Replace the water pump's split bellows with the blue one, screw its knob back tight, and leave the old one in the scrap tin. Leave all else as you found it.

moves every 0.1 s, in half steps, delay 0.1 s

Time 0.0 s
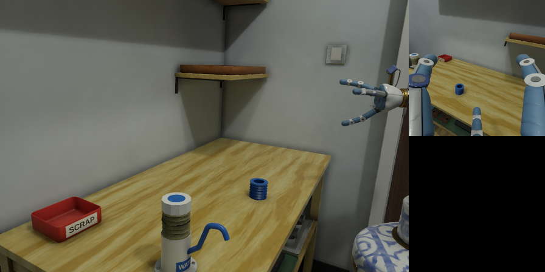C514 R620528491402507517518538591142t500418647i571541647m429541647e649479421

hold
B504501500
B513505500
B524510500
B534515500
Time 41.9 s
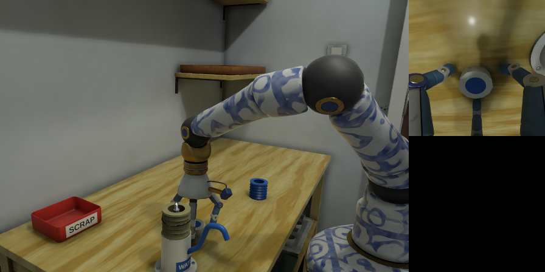C514 R499605425500600500408500460087t500449646i544526646m455526647e554510373

R500498500
R502488500
R502474499499504504500
R503450495497518512500
R504426491495530519500
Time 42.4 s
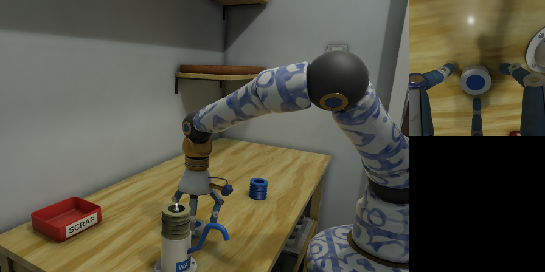C514 R499599424496600499406496466087t500449646i544526646m455526647e558507373

R507414479491544529500
R508412467488554534500
R510414459481558535500
R509418453477556536500e605462476
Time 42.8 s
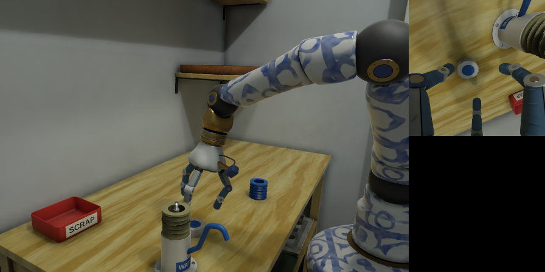C514 R500580418471596496404471505087t500449646i545526646m455526647e577494369

R509424447473554535500e601478465
R507426438469554534500e598496454
R502434433465552535500e589510448
R493448426463548534500e577522445
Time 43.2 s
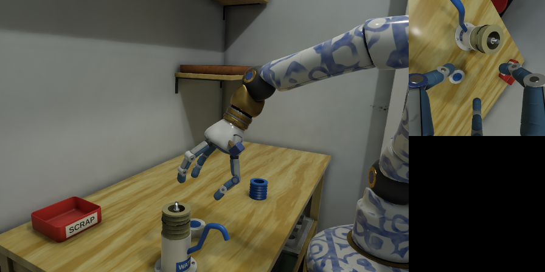C514 R501565406448585493422456544087t500449646i545526646m455526647e594492363

R478476429461544534500e556522458
R468504439459540531500e533516473
R470522462470528523500e507508489
R478526482482516514500
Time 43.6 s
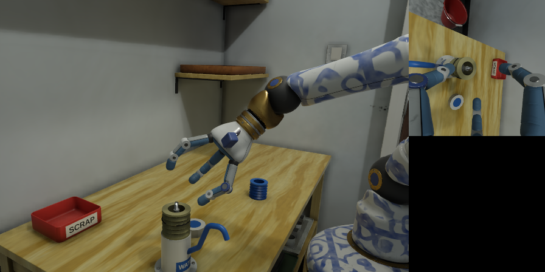C514 R495562392426567490454460579087t500449646i545526646m455526647e606496354

R487518495490508506500
hold
hold
hold
R495510497
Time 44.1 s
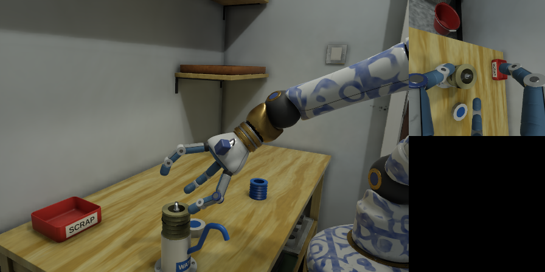C514 R493564391424564490458462582087t500449646i545526646m455526647e605496354

R489520495
R483530496
R481534495
R483530496
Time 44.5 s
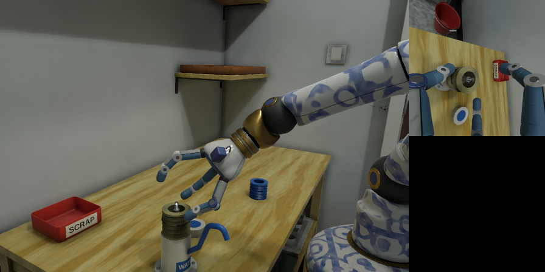C514 R490569390424564490457462582087t500449646i545526646m455526647e599498353

R488520497
R494508501
hold
hold
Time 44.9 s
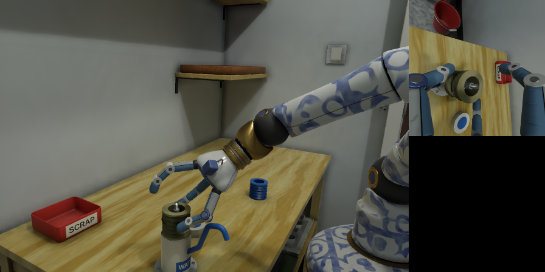C514 R488573389424564490457462582087t500449646i545526646m455526647e597499352

hold
Rt500516500m514492500
hold
hold
hold
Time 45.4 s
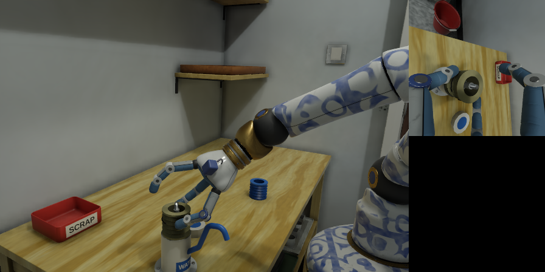C514 R488573389424564490457462582073t500460646i545526646m464521647e597499352

Rt500506500m508494499
Rt500509500m511490498
Rt500512500m514487497
Rt500514499m515485496
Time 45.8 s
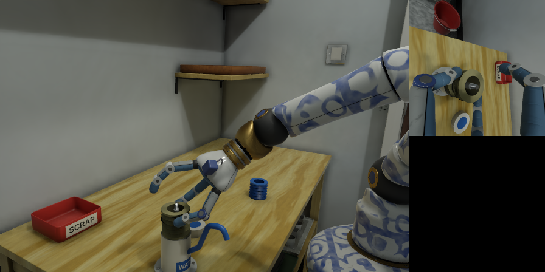C514 R488573389424564490457462582070t500462647i545526646m467521647e597499352

Rt500515497m516483494
Rt500516495m515481494
hold
hold
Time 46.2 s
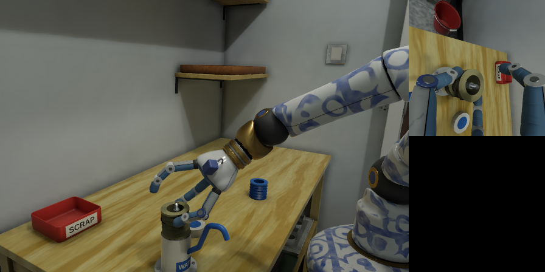C514 R488573389424564490457462582069t500463648i545526646m467521648e597499352

R500486500
R500468500
R500446500
R496430501e530486513
